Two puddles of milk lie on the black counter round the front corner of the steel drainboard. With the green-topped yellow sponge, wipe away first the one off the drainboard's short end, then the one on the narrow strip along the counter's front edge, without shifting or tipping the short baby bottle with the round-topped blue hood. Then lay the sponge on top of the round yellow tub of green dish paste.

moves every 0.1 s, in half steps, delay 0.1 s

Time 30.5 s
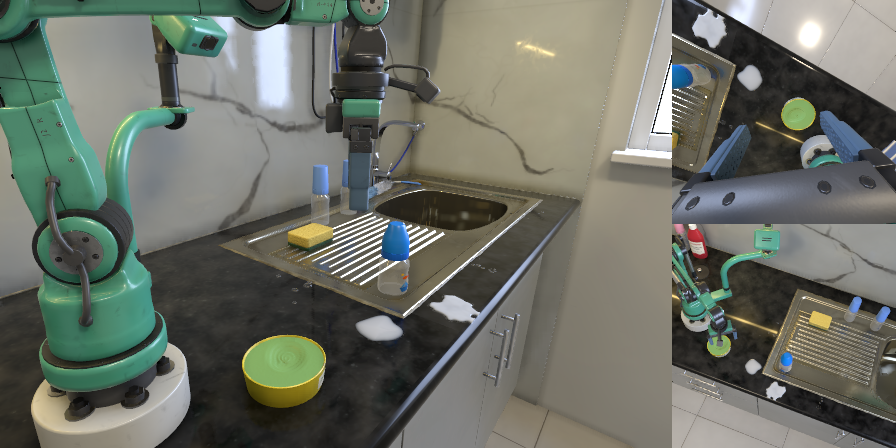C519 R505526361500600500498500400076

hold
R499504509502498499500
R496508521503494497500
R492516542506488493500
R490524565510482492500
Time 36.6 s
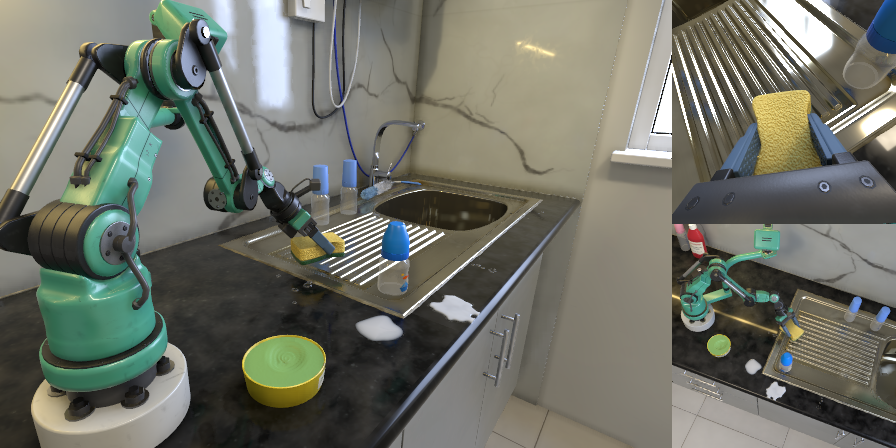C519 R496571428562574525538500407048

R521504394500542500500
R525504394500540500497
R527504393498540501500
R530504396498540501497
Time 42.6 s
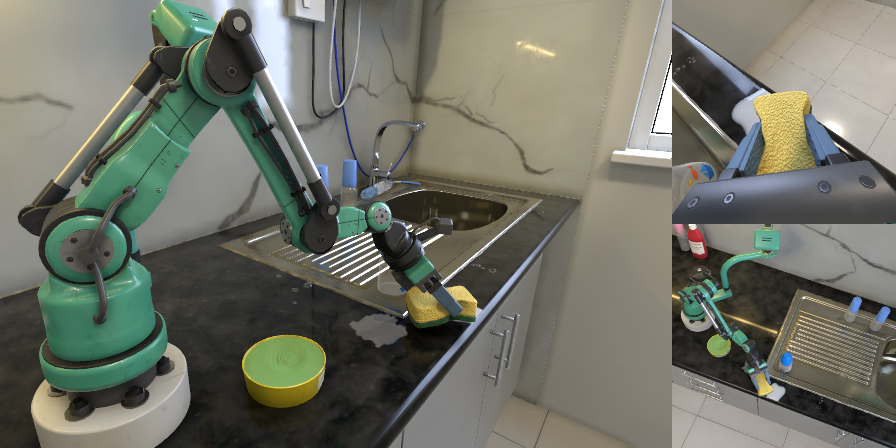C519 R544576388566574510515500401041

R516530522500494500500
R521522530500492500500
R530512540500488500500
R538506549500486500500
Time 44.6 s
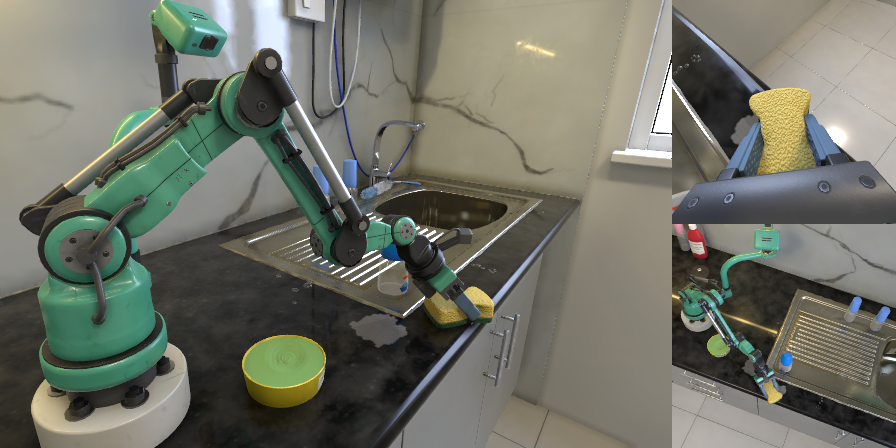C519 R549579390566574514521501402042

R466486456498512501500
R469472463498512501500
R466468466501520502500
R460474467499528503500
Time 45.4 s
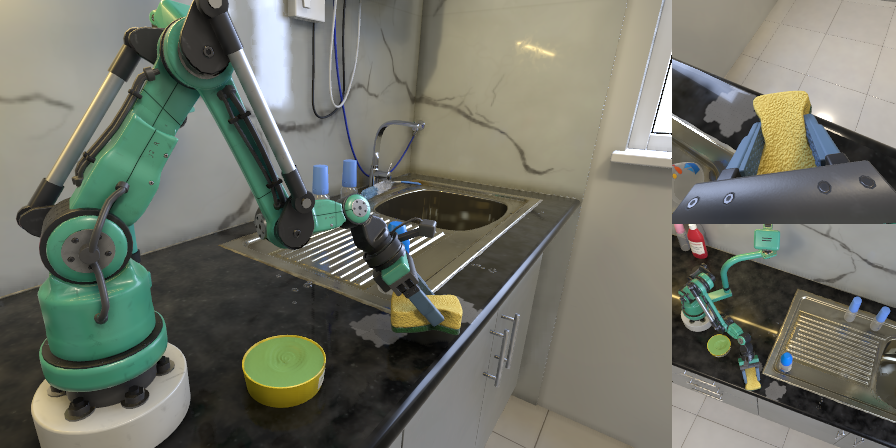C519 R531571376564576489483500401041

R462492477499528503500
R473496483499520503500
R485498491501510502500
hold
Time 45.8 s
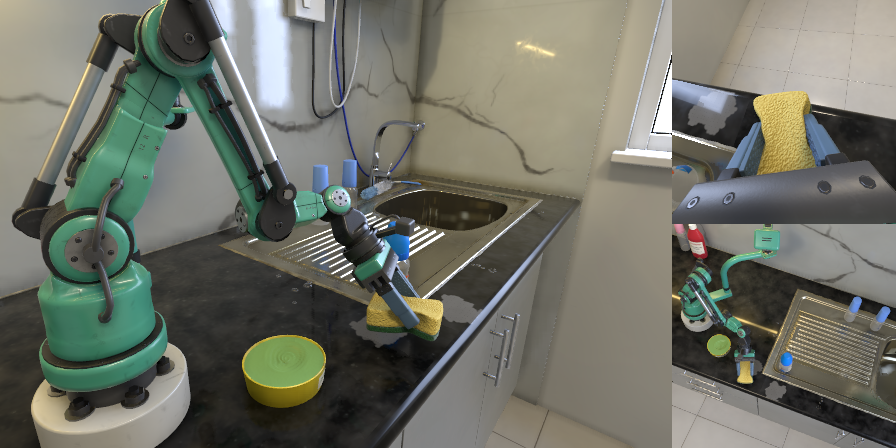C519 R526570373561577482472500404041

hold
hold
R489498494500508500500
R477496486501516502500
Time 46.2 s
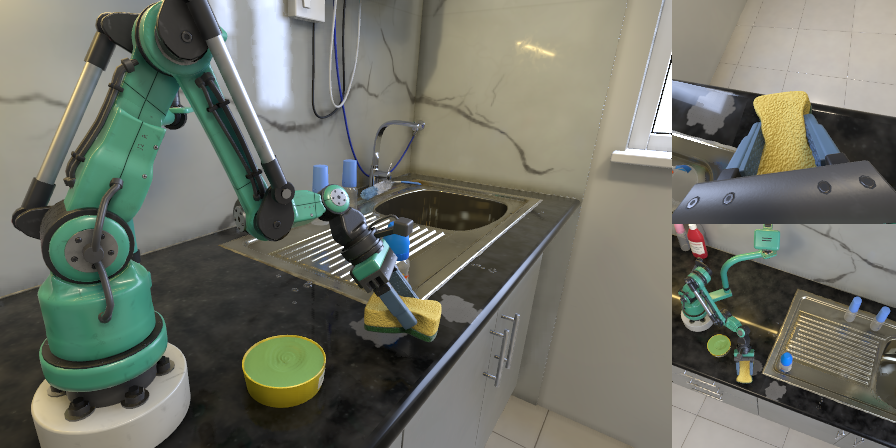C519 R526570372561577481470500405041

R462492477502526504500
R451490471502534504500
R444488469502538504500
R443490467502540504500
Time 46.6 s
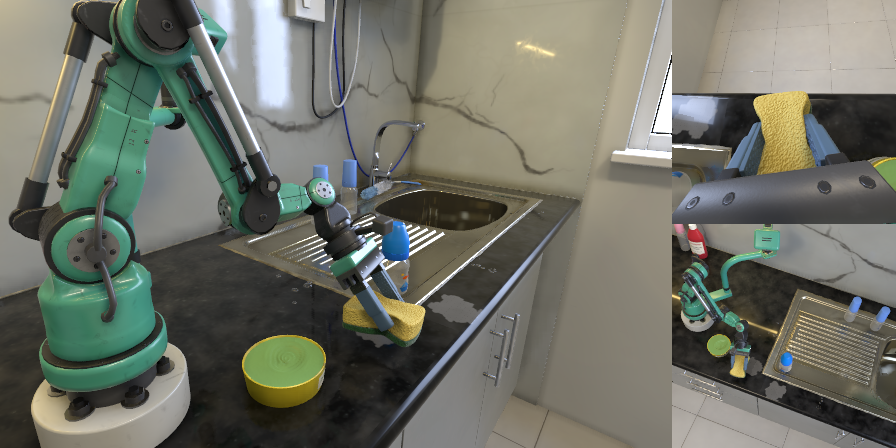C519 R515568366552579467446500416041

R443490467502540504500
R443488467502538504500
R444488469502538504500
R444488469502540504500
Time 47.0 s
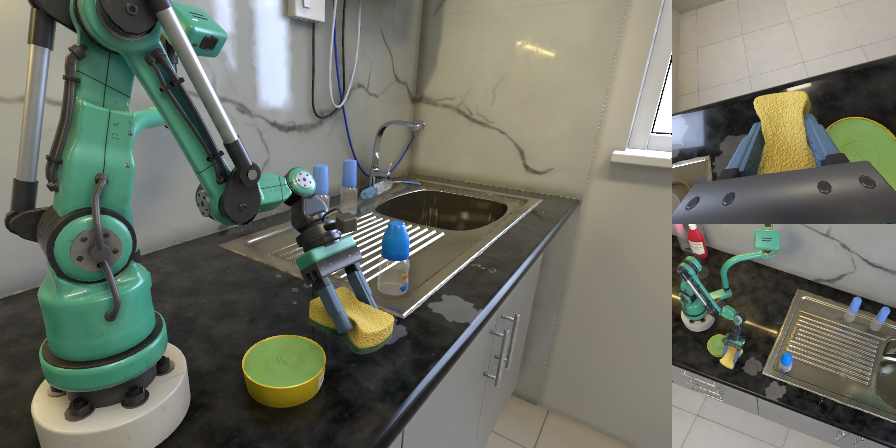C519 R504566360541580457427500431041

R444490469503538503500
R442490470503538503500
R444492469503538503500
R447498472503536503500
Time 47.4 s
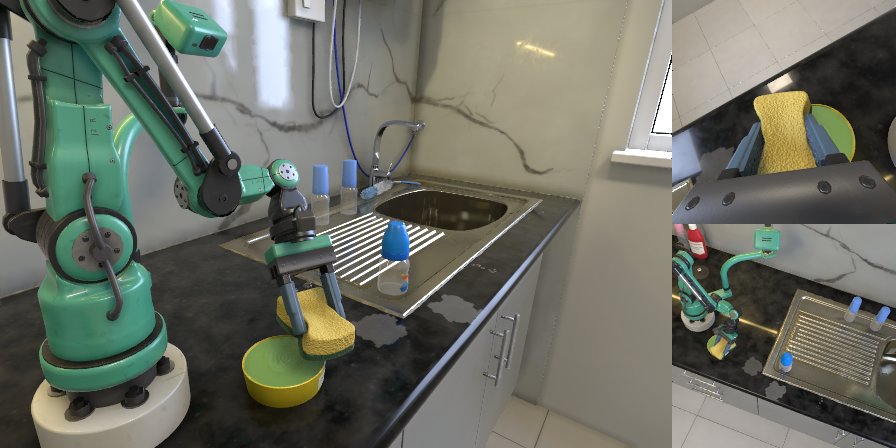C519 R491564353524582449410500457041

R461516479503526501500
R476530489500516500500
R490536496
R497532499501502502500
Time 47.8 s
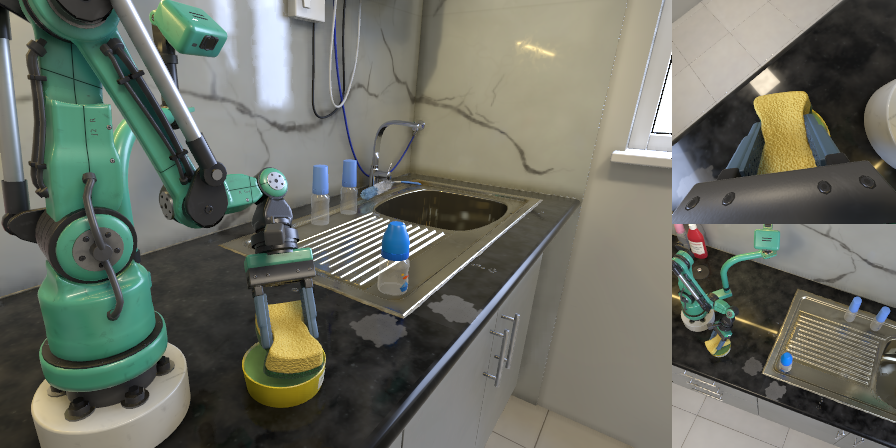C519 R486569351519583447406500466041

R500520500
hold
hold
hold
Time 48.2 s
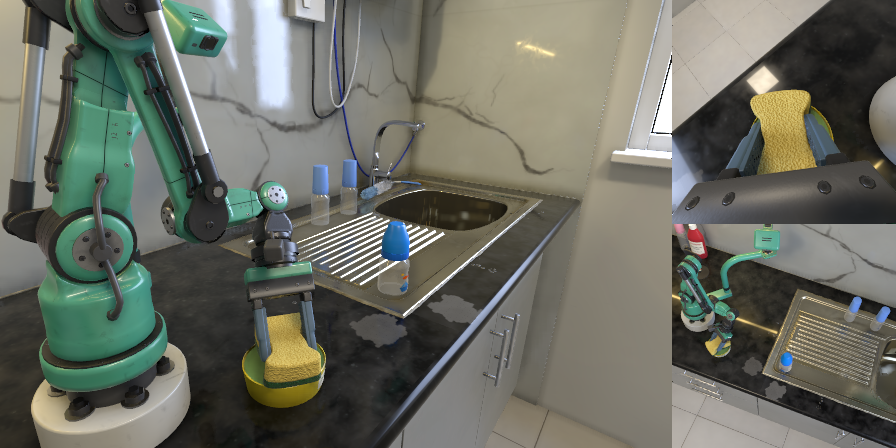C519 R486571351518583447406500467042

R502500499500500500534
hold
hold
hold
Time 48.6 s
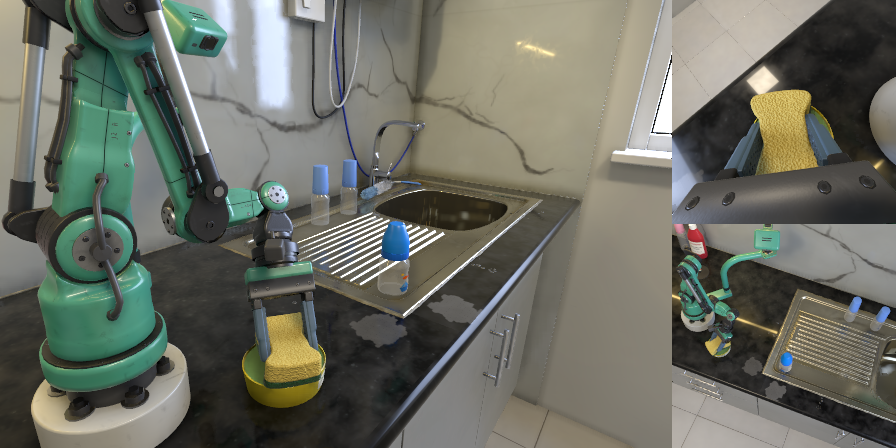C519 R486571351518583447406500467066

hold
hold
R499492503
R499478503
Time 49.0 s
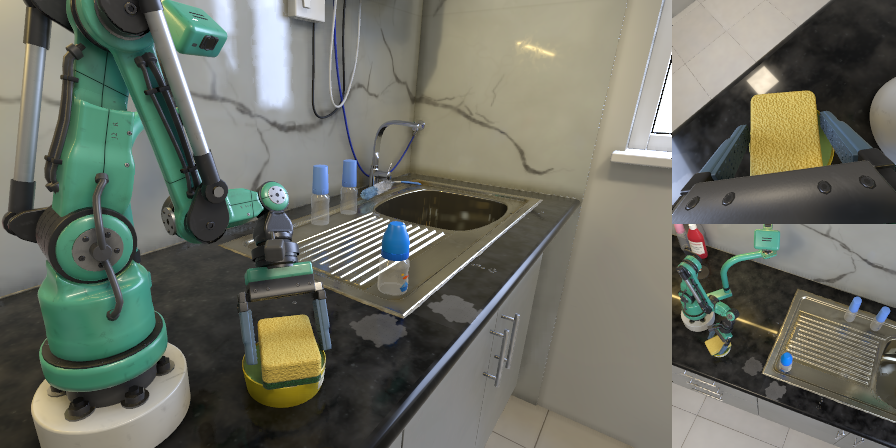C519 R486571351518583447406500467076

R498458505
R498436510
R496422512
R496414510
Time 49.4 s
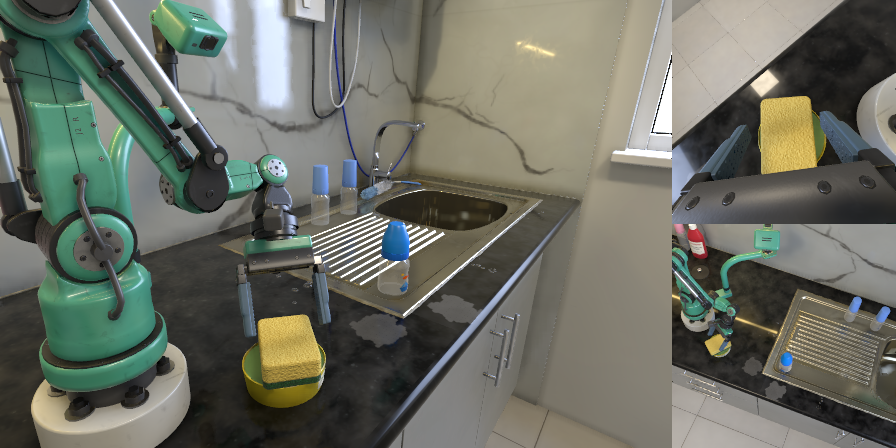C519 R486559353518583447406500467076

R495422509
R496442506
R497466503
R500486500
